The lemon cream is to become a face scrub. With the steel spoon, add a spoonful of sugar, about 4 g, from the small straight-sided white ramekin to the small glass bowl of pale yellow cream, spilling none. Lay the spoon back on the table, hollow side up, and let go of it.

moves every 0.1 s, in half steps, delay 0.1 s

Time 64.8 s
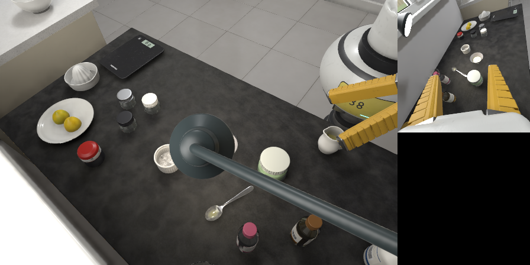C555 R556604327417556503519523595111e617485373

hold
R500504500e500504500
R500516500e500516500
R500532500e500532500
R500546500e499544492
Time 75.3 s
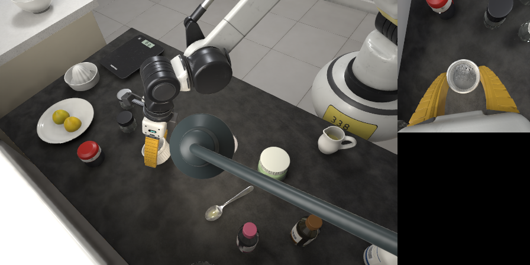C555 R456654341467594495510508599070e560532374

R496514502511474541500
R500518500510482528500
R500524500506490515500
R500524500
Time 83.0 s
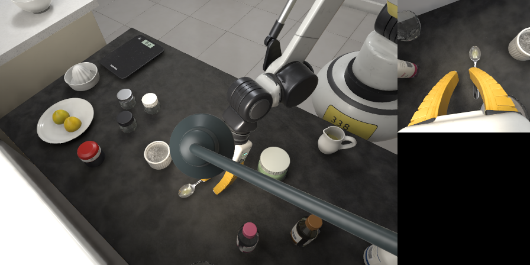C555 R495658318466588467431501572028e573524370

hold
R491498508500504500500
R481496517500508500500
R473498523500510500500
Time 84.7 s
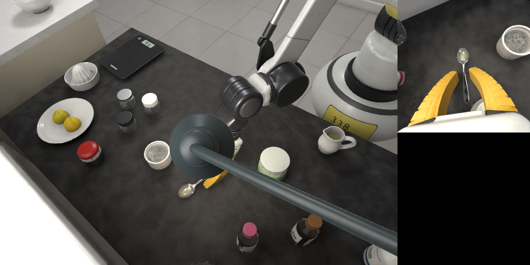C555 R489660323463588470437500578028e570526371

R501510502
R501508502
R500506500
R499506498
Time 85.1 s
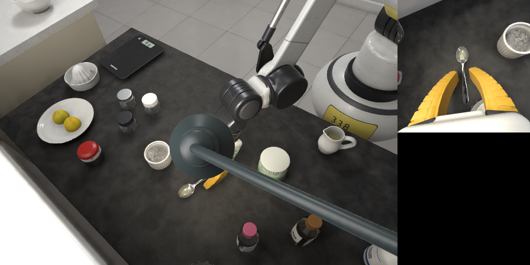C555 R489662323463588470437500578028e569527370

R500506500
R500506500
R500504500
R500500500
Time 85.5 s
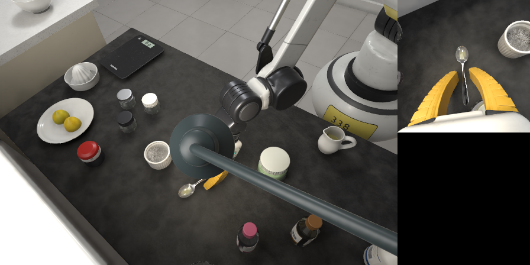C555 R489663323463588470437500578028e568528370

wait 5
R500500500500500500472
hold
hold
hold
hold
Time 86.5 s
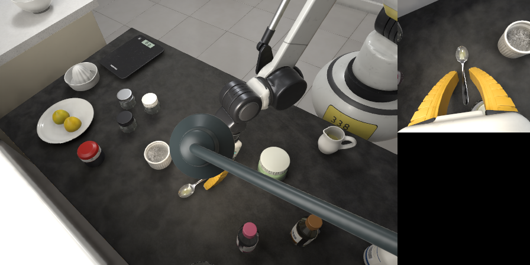C555 R489663323463588470437500578027e568528370

hold
hold
hold
hold
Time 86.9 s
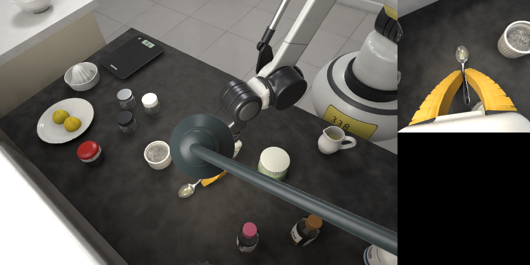C555 R489663323463588470437500578005e568528370

hold
R499492498
R498478494
R497456493502502499500
R496440495501502497500
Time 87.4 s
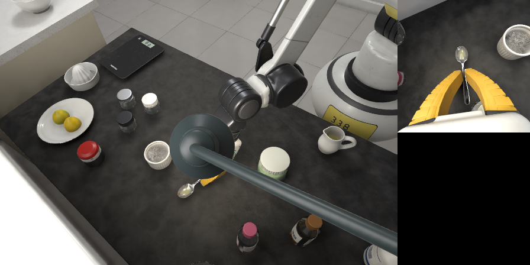C555 R488660322464588471437500578005e569527370

R493436514504502494500
R491440539506504489500
R488450573511510480500
R486462600514512472500
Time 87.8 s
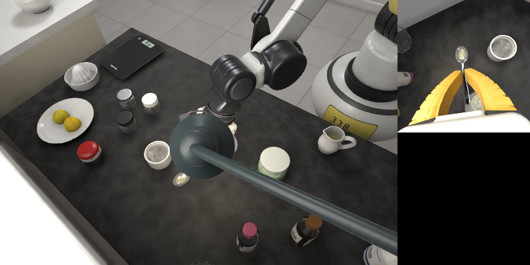C555 R487646330471593477440501580005e579519377

R482470610519512468500
R480476605522512466500
R480486580521510469500
R484498553519506472500
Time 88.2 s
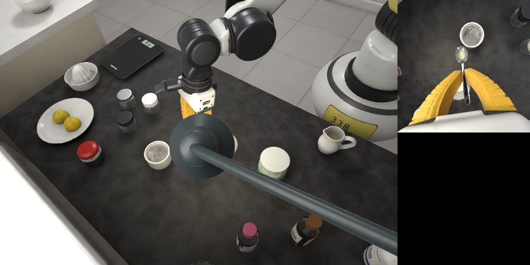C555 R484641349490599489447504585005e577519382

R489504524514502481500
R492506508509502490500
hold
hold
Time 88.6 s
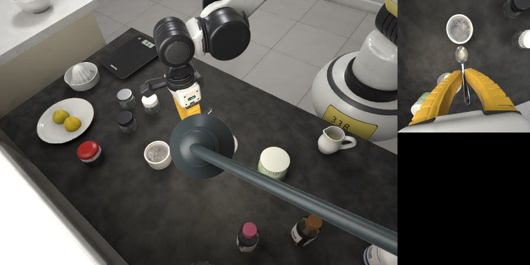C555 R481641354502600498449503586005e570523381

hold
R485498496504500494500
R469496489507500486500
R453498481512502477500
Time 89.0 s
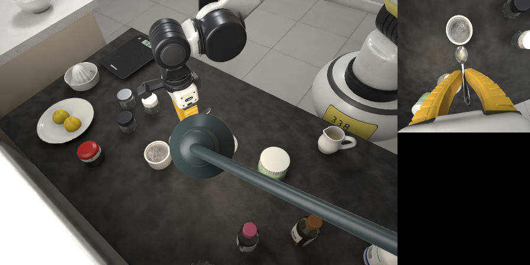C555 R478641353506600500449503586005e566526380

R447500477515502474500
R452510479515502474500
R464522483513500479500
R481528491509500485500
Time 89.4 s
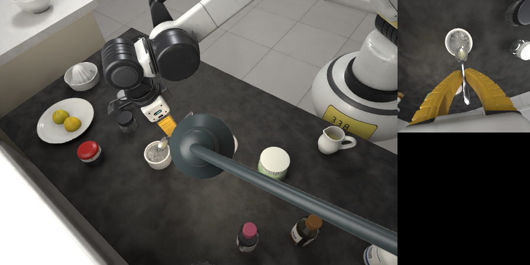C555 R469643349524596510451503587005e551542374

R491530493507500491500
R495526498502500495500
R492520497501500497500
R488510497
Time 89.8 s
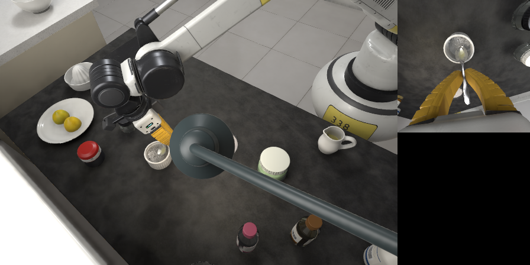C555 R467648348529595513451503587005e547549372

R484504494
R482502493
R482502493499500503500
R482502493
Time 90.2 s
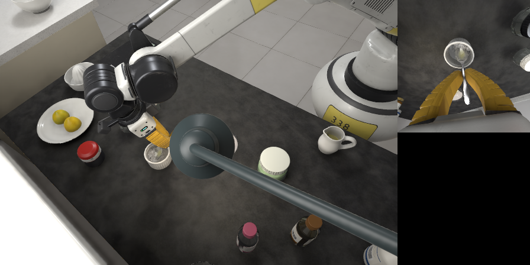C555 R464649347530595513451503587005e544553371

R487500495497500503500
R493504499495500509500
R501508502492500517500
R509510505488500523500
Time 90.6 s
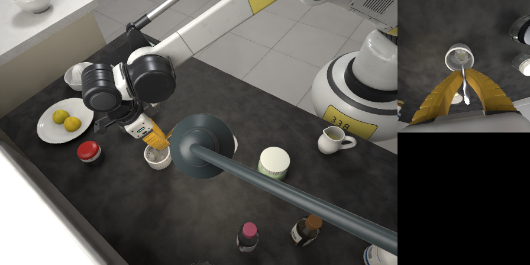C555 R462650346523597510451503587005e545551372

R511514506486500528500
R512514508484500529500
R511510506484500529500
R511506504486500528500
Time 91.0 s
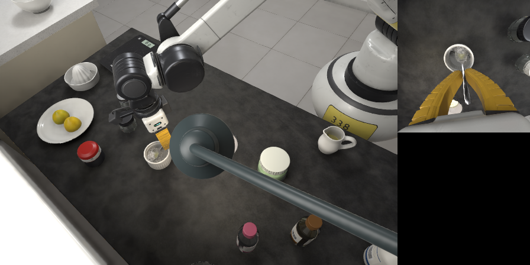C555 R464652347506600500450503587005e552541375

R511504504488500527500
R508502503487500525500
R506502504485500526500
R506502504484500529500
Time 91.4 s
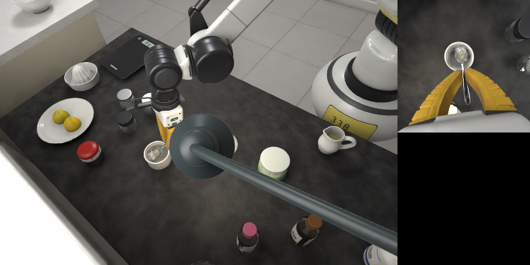C555 R466653348483598489450501587005e561530379

R508502503485500531500
R508498503483500531500
R506494504482500534500
R504494505482500534500
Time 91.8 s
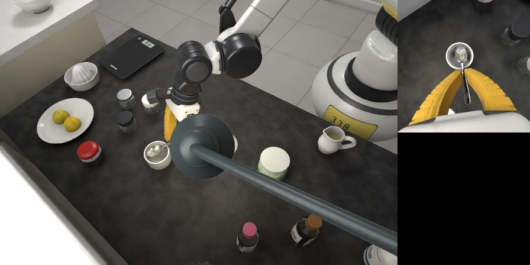C555 R467653349464591479450500587005e565527381

R503494503485500531500
R503494501488500523500
R502496499492500512500
hold
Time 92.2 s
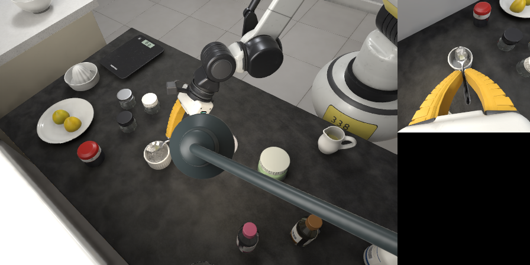C555 R468652349447580470450499587005e567525383

R500500500
hold
hold
R503496501
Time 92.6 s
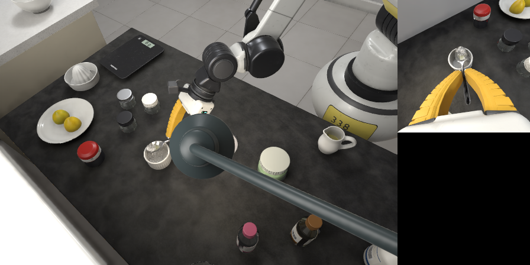C555 R468652349446579470450499587005e567525384

R507492501500498500500
R519486503500496500500
R530484504502492499500
R546484511502486499500
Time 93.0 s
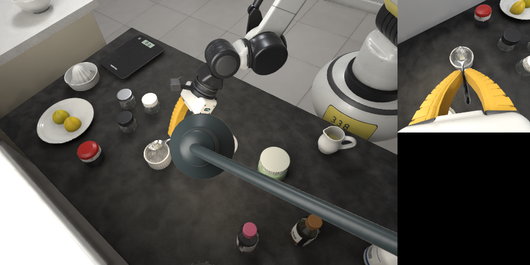C555 R471649350448579469448499585005e571522385

R561486515502480499500
R576490519501474497500
R587496519501470497500
R589500520501466497500
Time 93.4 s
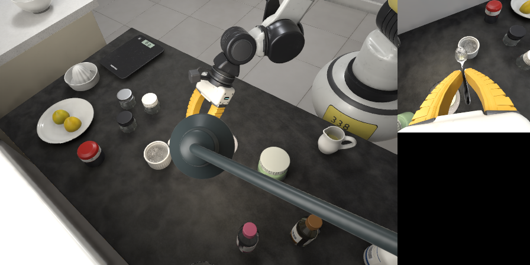C555 R484647353453580462436498576005e576519388

R589502520501466497500
R583504516500468496500
R572504515500472496500
R552502510501478497500
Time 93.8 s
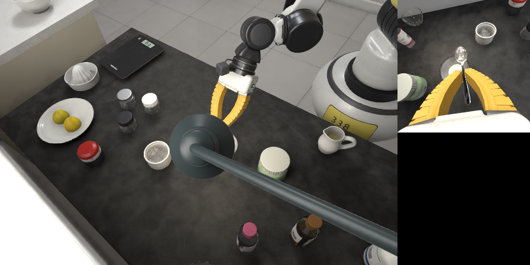C555 R504648357465580452419499558005e583515393

R536502508501484497500
R521502504501492497500
hold
R503500501500498500500
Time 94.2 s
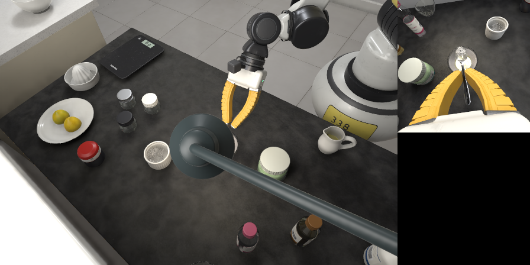C555 R510648358469581450415499552005e584514394

hold
hold
hold
hold
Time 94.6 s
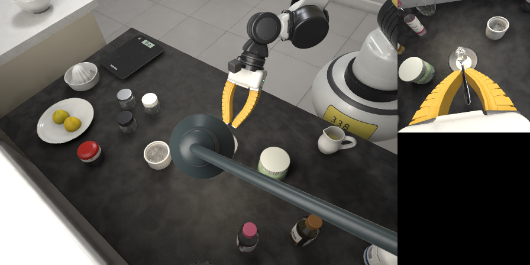C555 R510648358469581450414499551005e584514394

R501498497509500501500
R502496495520502502500
R505496491538502503500
R506494489551502506500
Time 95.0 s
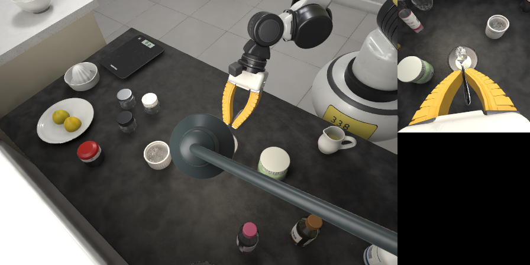C555 R510648357469586459414494551005e587513392

R506492484558502508500
R505492482559502510500
R503492481555502511500
R502490484550502511500
